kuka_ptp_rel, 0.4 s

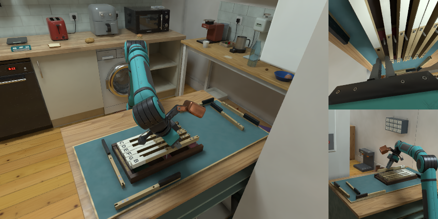R joints 10 20 76 31 96 -111, 829 -24 977, -10 54 -83, -98 -19 0, 12. Camera 1342 -302 1520, -77 33 -55, 36 93 4

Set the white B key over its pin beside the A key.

PTP_REL {A1 -0.06, A2 0.02, A3 0.92, A4 -0.04, A5 -0.83, A6 -0.44}
GRIP(0.0)
